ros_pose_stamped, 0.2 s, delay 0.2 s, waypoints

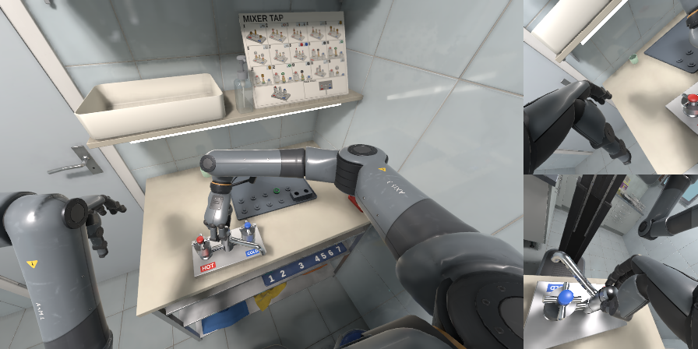R 476 6 135, 0 0 -100, -87 49 0, 27, tips 16 25 123, 25 67 124, 6 68 124, -13 42 57. L 468 267 272, 0 0 -100, -100 0 0, 96, tips 17 13 122, 29 -106 123, 6 -107 125, -18 -107 121. Base. Camera 131 -22 681, 71 -19 -68, -26 -96 0
right_pose: {position: {x: 0.4763, y: 0.0059, z: 0.1348}, orientation: {x: 0.507, y: -0.862, z: -0.001, w: 0.002}}
right_gripper: {position: 0.0266}
right_thumb: {thumb_x: 0.0163, thumb_y: 0.0246, thumb_z: 0.1232}
right_index: {index_x: 0.0254, index_y: 0.0672, index_z: 0.1240}
right_middle: {middle_x: 0.0056, middle_y: 0.0684, middle_z: 0.1243}
right_ring: {ring_x: -0.0135, ring_y: 0.0421, ring_z: 0.0569}
left_pose: {position: {x: 0.4682, y: 0.2666, z: 0.2718}, orientation: {x: 0.707, y: -0.707, z: 0.000, w: 0.002}}
left_gripper: {position: 0.0960}
left_thumb: {thumb_x: 0.0169, thumb_y: 0.0127, thumb_z: 0.1220}
left_index: {index_x: 0.0291, index_y: -0.1060, index_z: 0.1235}
left_middle: {middle_x: 0.0056, middle_y: -0.1069, middle_z: 0.1246}
left_ring: {ring_x: -0.0180, ring_y: -0.1070, ring_z: 0.1210}
base: {forward: 0.0000, left: 0.0000, turn_left: 0.000}

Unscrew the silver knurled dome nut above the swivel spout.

right_pose: {position: {x: 0.4759, y: 0.0073, z: 0.1353}, orientation: {x: 0.506, y: -0.863, z: -0.001, w: 0.003}}
right_gripper: {position: 0.0126}
right_thumb: {thumb_x: 0.0206, thumb_y: 0.0665, thumb_z: 0.1053}
right_index: {index_x: 0.0234, index_y: 0.0465, index_z: 0.1163}
right_middle: {middle_x: 0.0056, middle_y: 0.0474, middle_z: 0.1150}
right_ring: {ring_x: -0.0133, ring_y: 0.0417, ring_z: 0.0571}
left_pose: {position: {x: 0.4678, y: 0.2665, z: 0.2717}, orientation: {x: 0.707, y: -0.707, z: 0.000, w: 0.000}}
base: {forward: 0.0000, left: 0.0000, turn_left: -0.001}
